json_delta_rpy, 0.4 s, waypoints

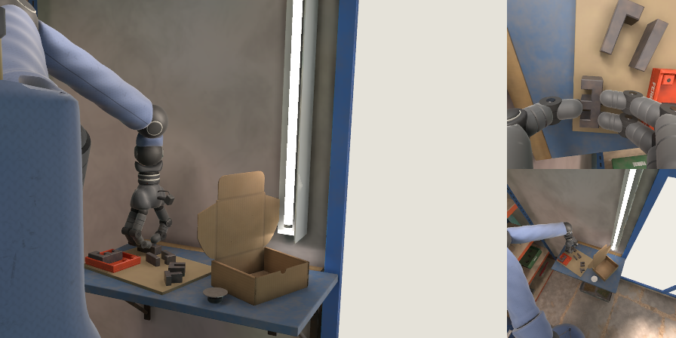R 656 -701 31, 0 0 -100, -32 95 0, 20, tips 0 -23 158, 15 19 160, -15 19 160. Base. Camera -735 -10 516, 79 -59 -17, -60 -80 3

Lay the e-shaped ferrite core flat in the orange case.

{"arm": {"position": {"x": -0.2, "y": 4.0, "z": 28.2}, "rotation": {"roll": 0.1, "pitch": 0.1, "yaw": -3.0}, "grip": 0.03, "thumb": {"thumb_x": 0.0, "thumb_y": 7.2, "thumb_z": -3.2}, "index": {"index_x": 0.0, "index_y": -5.9, "index_z": -1.8}, "middle": {"middle_x": 0.0, "middle_y": -5.9, "middle_z": -1.8}}, "base": {"forward": 0.0, "left": 0.1, "turn_left": 0.0}}
